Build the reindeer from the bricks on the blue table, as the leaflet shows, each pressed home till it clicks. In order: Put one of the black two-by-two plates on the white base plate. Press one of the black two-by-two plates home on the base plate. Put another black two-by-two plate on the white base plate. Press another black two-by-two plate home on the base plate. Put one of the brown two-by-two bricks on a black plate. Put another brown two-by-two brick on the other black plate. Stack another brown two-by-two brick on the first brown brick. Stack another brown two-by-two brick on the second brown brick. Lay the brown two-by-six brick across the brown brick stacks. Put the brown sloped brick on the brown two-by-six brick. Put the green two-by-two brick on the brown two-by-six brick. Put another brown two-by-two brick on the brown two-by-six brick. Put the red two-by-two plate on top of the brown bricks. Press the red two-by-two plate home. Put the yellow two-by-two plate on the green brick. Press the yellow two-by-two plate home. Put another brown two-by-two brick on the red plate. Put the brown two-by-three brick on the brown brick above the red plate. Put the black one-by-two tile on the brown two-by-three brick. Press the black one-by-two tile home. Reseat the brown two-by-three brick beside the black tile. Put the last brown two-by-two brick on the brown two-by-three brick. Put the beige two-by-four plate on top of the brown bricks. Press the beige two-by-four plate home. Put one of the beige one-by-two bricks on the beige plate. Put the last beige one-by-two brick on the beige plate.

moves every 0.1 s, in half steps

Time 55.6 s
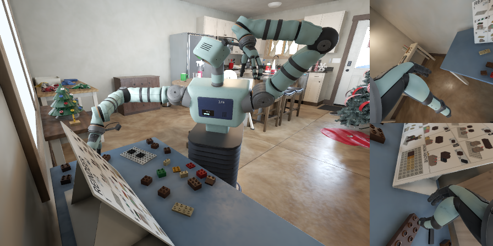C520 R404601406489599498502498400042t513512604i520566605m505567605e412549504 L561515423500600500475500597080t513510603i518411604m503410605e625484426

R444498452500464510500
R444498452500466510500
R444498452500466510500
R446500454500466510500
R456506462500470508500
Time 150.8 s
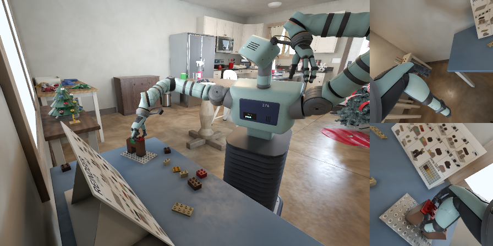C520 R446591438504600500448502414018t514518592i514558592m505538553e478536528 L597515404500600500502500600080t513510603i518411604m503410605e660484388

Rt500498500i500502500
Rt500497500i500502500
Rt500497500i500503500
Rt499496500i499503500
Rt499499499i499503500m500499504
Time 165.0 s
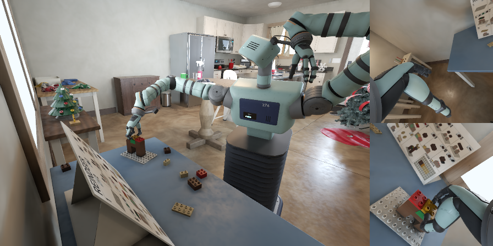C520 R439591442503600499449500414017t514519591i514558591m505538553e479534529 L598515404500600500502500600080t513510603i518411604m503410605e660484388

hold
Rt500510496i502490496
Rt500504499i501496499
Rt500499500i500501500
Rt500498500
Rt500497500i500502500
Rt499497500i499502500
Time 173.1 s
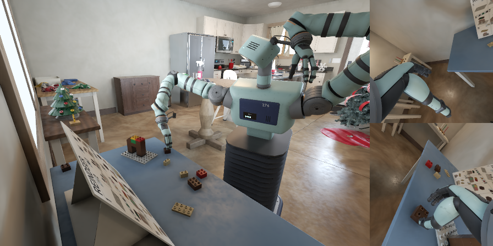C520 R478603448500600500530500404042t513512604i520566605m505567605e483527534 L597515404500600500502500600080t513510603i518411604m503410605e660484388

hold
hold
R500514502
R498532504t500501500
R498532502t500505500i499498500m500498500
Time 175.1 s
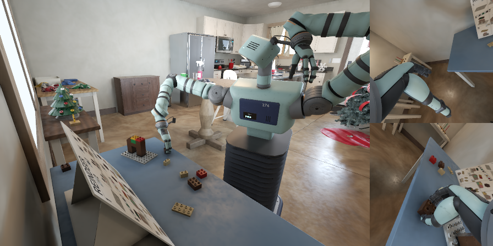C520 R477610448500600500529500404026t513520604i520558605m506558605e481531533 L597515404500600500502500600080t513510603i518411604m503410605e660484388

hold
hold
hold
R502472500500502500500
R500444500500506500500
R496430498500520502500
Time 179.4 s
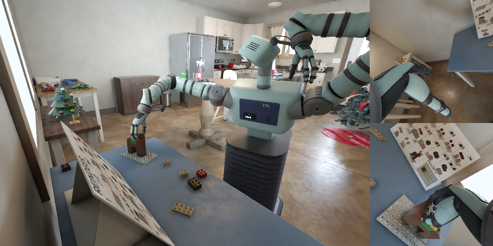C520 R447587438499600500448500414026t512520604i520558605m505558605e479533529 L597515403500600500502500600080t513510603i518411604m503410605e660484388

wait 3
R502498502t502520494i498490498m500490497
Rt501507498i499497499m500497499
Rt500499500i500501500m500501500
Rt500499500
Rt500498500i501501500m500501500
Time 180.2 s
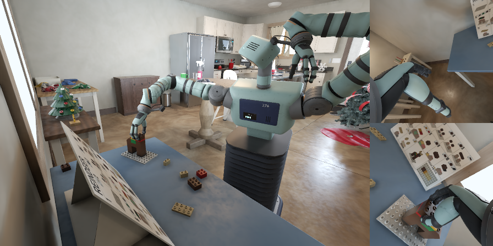C520 R447587438499600500448500414029t512518604i520560605m505560605e479532529 L597515404500600500502500600080t513510603i518411604m503410605e660484389

Rt500498500i500502500m500502500
Rt500495500i500505500m500504500
Rt500496500i500505500m500504500
Rt501498500i500502500m500502500
hold
R504494500t501498500i500502500m500502500
R512482493
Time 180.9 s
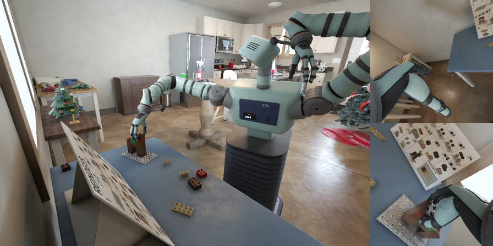C520 R447587438499600500448500414039t513513604i520565605m505565605e479532529 L597515404500600500502500600080t513510603i518411604m503410605e660484389

R523474483500502500500
R543486466500508500500
R566504447500512500500
R575514437500514500500
R577518435500516500500
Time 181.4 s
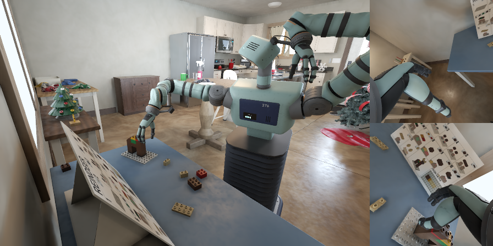C520 R459586427499600500442500419042t513512604i520567605m505566605e475539521 L597515404500600500502500600080t513510603i518411604m503410605e660484389

R579518435500516500500
R579518437500516500500
R579520437498516500500
R579520435498516500500
R577520435500516500500
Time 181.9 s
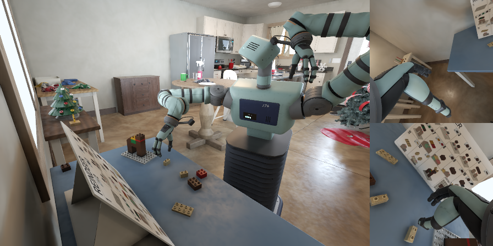C520 R480592409499600500430500429042t513512604i520567605m505566605e472552497 L597515404500600500502500600080t513510603i518411604m503410605e660484389

R577520437500516500500
R579520437500516500500
R577520437498516500500
R575520439498514500500
R572520443498514500500
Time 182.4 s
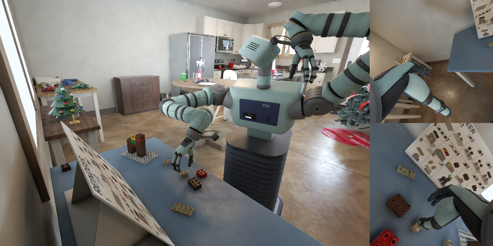C520 R501599391499600500420500440042t513512604i520567605m505566605e479558469 L598515403500600500502500600080t513510603i518411604m503410605e660484389

R558522456500512500500
R539520472500508498500
R519510487
R506502498498500500500
R500498502
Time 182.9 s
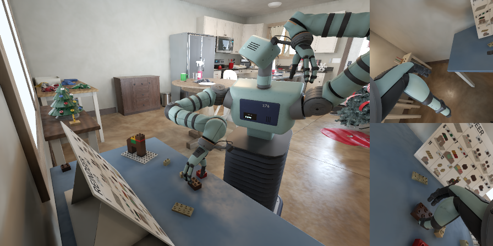C520 R510603384500600500416500445042t513512604i520567605m505566605e486561458 L598515403500600500502500600080t513510603i518411604m503410605e660484389

hold
hold
R498500506
R496506510
R496516508
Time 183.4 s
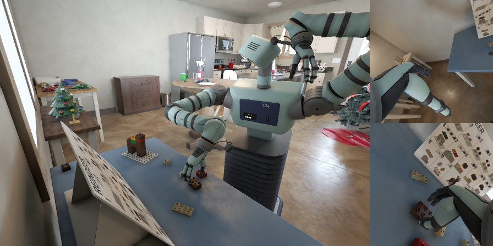C520 R509605385500600500416500445042t513512604i520567605m505566605e485561459 L598515403500600500502500600080t513510603i518411604m503410605e660484389

R498526504t500501500
R502526502t500505500i499498500m500498499
R502518502t500501500m500499500
R500508502
hold
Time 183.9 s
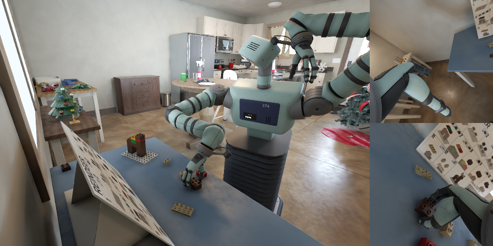C520 R509610385500600500416500445039t513513604i519565605m505565605e486565460 L598515403500600500502500600080t513510603i518411604m503410605e660484389

hold
Rt500502500i500498500m500497500
Rt500505500i501496500m500495500
hold
Ri500496500m500495500
Rt500503500i500496500m500495500
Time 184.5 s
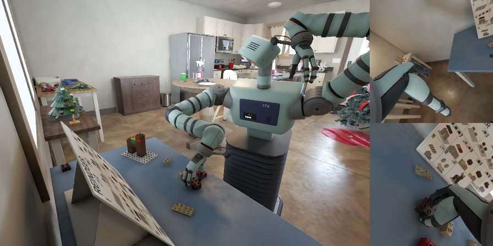C520 R509610385500600500416500445030t513517604i520560605m505560605e486565460 L598515403500600500502500600080t513510603i518411604m503410605e660484389

Rt500498500m500495500
Ri500496500m500501500
Rt500510499i499498500m500496499
Rt501521495i499494498m500492497
Rt502528491i498490497m500487495
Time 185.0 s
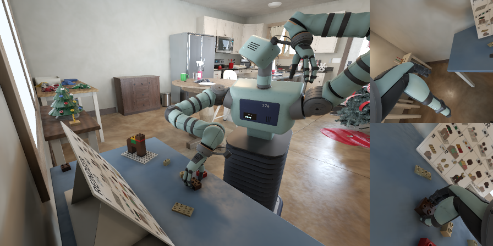C520 R509610385500600500416500445027t513519604i520558605m505558605e486565460 L598515403500600500502500600080t513510603i518411604m503410605e660484389

Rt502525492i499488497
Rt502525491i499487496m499485494
Rt502525492m499485494
hold
hold
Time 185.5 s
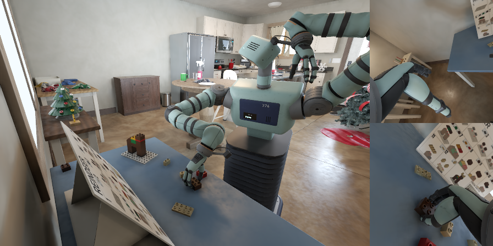C520 R509610385500600500416500445026t513519604i520558605m505557605e486565460 L598515403500600500502500600080t513510603i518411604m503410605e660484389

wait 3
R500498502
hold
hold
R494478510
R483458517500498500500
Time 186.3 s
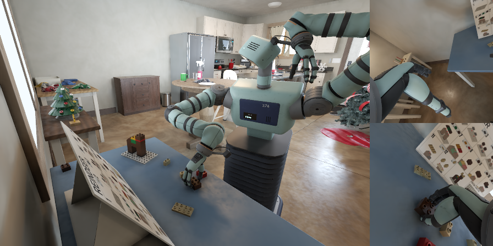C520 R508609386500600500416500445026t513519604i520558605m505557605e485564461 L598515403500600500502500600080t513510603i518411604m503410605e660484389

R462450534500492500500
R442450554500486500500
R431452563500484500500
R427454563500484500500
R427456563500484500500
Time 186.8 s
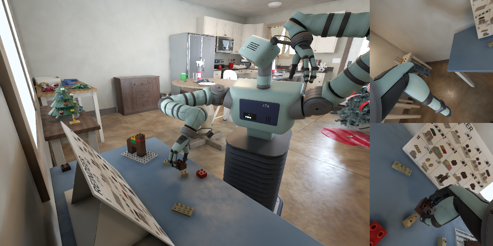C520 R495597397500600500423500437026t513519604i520558605m505557605e475556481 L598515404500600500502500600080t513510603i518411604m503410605e660484389

R427458563500484500500
R427458563500484500500
R427456563500484500500
R429456565500484500500
R429456565500484502500
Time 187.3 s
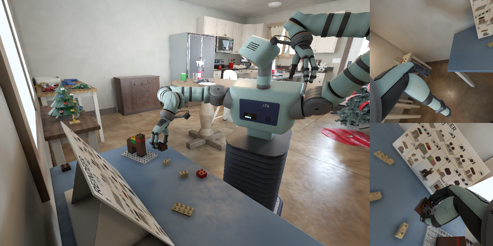C520 R474586415500600499433499425026t513519604i520558605m505557605e472546508 L597515404500600500502500600080t513510603i518411604m503410605e660484389

R427456563500484502500
R427458563500484500500
R427464563502484500500
R431474561502484500500
R448496546500488502500
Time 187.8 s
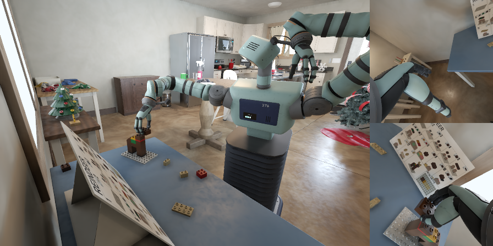C520 R454576432500600499446499416026t513519604i520558605m505557605e479533527 L597515404500600500502500600080t513510603i518411604m503410605e660484389

R469516529500492502500
R487514513
hold
hold
R504496502
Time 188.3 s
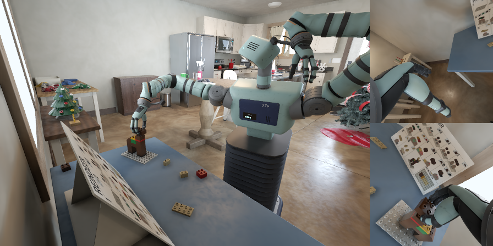C520 R448579437500600499450499413026t513519604i520558605m505557605e480531529 L597515404500600500502500600080t513510603i518411604m503410605e660484389

hold
hold
R504502500500498500500
R504506500
R504506500502500502500
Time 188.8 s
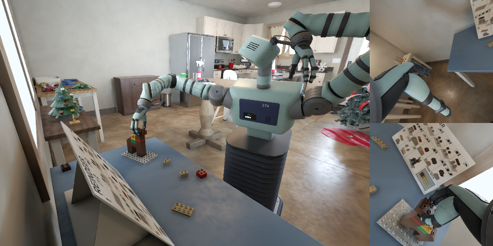C520 R448580437500600499451499413026t513519604i520558605m505557605e480531529 L597515404500600500502500600080t513510603i518411604m503410605e660484389

R504504500
R502500500500500500500
hold
R502500502
R504500502
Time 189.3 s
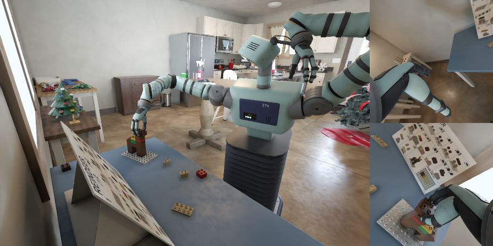C520 R448581437499600499451499413026t513519604i520558605m505557605e480532529 L597515404500600500502500600080t513510603i518411604m503410605e660484388

hold
R502502500
R502500500
hold
hold
R500502502498500498500
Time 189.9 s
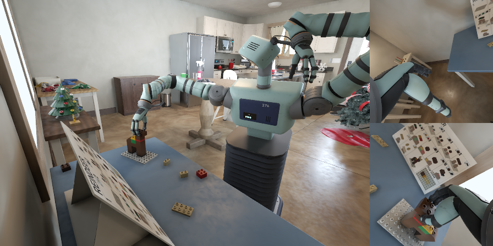C520 R448581437499600500451499413026t513519604i520557605m505557605e480532529 L597515404500600500502500600080t513510603i518411604m503410605e660484388

R500506502498500494500
R500510502498500496500t501526491i498488497m500487495
R500512502
R500512502
R500514502
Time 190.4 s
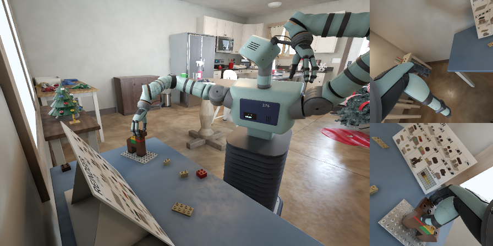C520 R448582437501600498451499413026t513519604i519558605m505557605e480532529 L598515404500600500502500600080t513510603i518411604m503410605e660484388

hold
R500512502
R500504502
R500498502
R500498502
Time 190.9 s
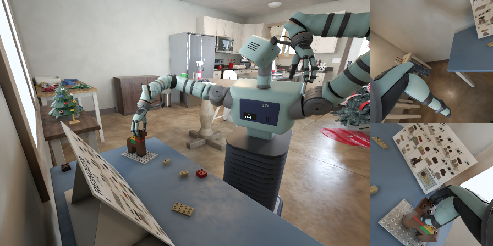C520 R448582437502600498451499413026t513519604i519558605m505557605e480532529 L597515403500600500502500600080t513510603i518411604m503410605e660484388

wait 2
Rt501514497i500494499m500493498
Rt500499500i500499500m500499500
Ri500501500m500501500
Rt500499500i500501500m500501500
R502498502t500499500i500502500m500502500
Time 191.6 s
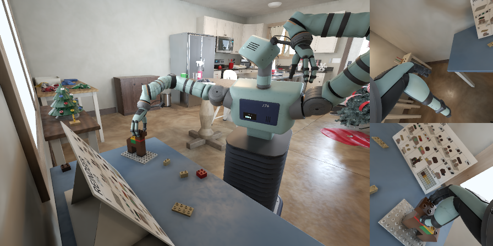C520 R448582437502600498451499413031t513517604i520560605m505560605e480532529 L597515404500600500502500600080t513510603i518411604m503410605e660484389

Rt500498500i500503500m500503500
Rt500496500i500505500m500505500
Rt500497500
Rt500499500i500502500
hold
R502488500t500497500i500503500m500503500
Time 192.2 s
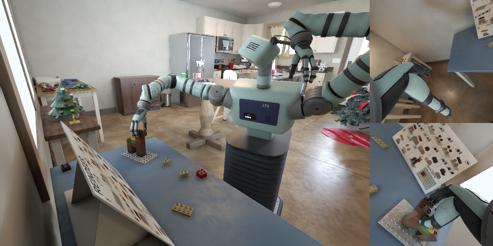C520 R448582437502600498451499413038t513514604i520564605m505565605e480532529 L597515404500600500502500600080t513510603i518411604m503410605e660484389

R502472500
R504460500
R504456502
R502464502
hold
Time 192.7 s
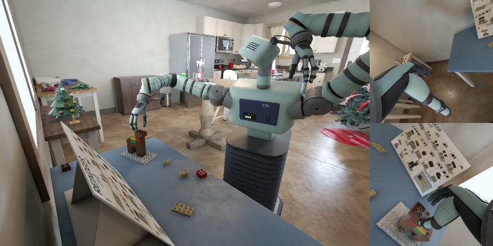C520 R448573437502600498451499413044t513511604i520567605m505567605e480530529 L597515404500600500502500600080t513510603i518411604m503410605e660484389

hold
hold
hold
R504496500
hold
R504496500
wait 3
Rt500498501i499504501m500496498
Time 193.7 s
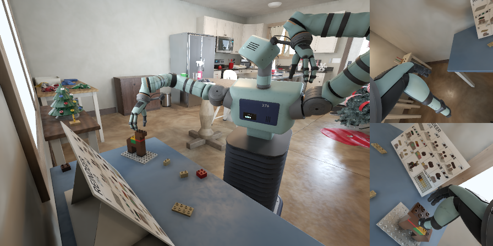C520 R448573437502600498451499413044t513511604i520567605m505567605e480530529 L597515404500600500502500600080t513510603i518411604m503410605e660484389

Rt500491501i498511501m499482490
Rt500484500i496515500m499472474
Rt500482498i495515498m500476467
Rt500487498i495511498m501487472
hold
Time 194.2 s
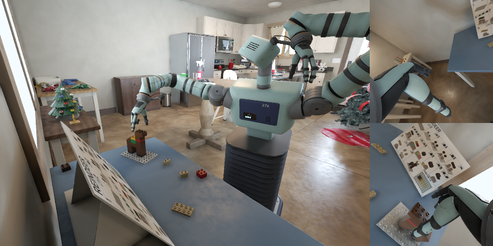C520 R448573437502600498451499413057t513492604i514586605m505537572e480530529 L597515404500600500502500600080t513510603i518411604m503410605e660484389

Rm500498494
Rm500500495
hold
R504494498t500502501i500493502
R507486480500492500500t500508501i500488495
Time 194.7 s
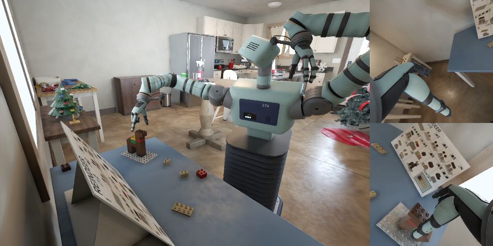C520 R448573437502600498451499413058t513490604i513585605m505536563e480530529 L597515404500600500502500600080t513510603i518411604m503410605e660484389

R508476460500482500500t500510498i499485490
R509468440500474500500t500511493i500488486e473540439
R511460428500470502500t500508494i500492491
R513462434500472502500i500497496
R512470450500480502500t501500490i500498499
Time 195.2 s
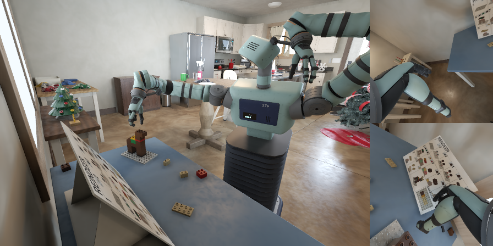C520 R450565420502600499473500404034t513506602i513568592m505536563e474539513 L597515403500600500502500600080t513510603i518411604m503410605e660484388

R507482474500490502500t500502488
Rt500506493
Rt500503501i501495499m500500499
Rt500498500i500499500m500501500
Rt500501497i500501500
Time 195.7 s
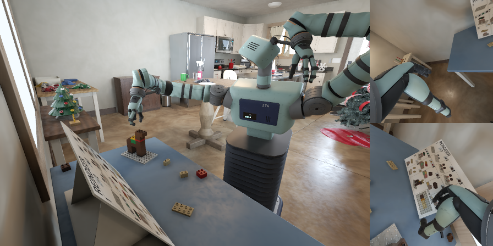C520 R450563418501600499476500403030t513508595i513565591m505537562e473540509 L597515404500600500502500600080t513510603i518411604m503410605e660484389

B500495501
B500486503
Rt500502500i501497500m500499499 B500477506
Rt500508499i501491498m500500497 B500468508
Rt500501499i500501500m500499500 B500459510
